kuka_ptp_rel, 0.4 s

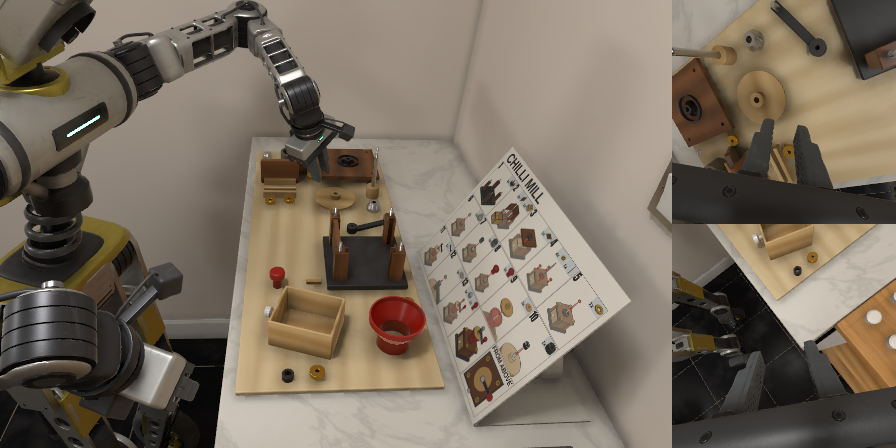R joints 110 78 -104 108 -59 77 -57, 397 -282 220, 5 50 -86, 100 -9 0, 42. L joints 112 70 -119 123 -106 89 32, 381 358 138, 13 33 -94, -33 -88 -35, 22. Torso joints 480. Camera 647 -587 706, -19 79 -58, 96 27 6

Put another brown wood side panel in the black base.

L: PTP_REL {A1 -3.95, A2 7.83, A3 -3.03, A4 -2.52, A5 -7.82, A6 10.87, A7 18.62}
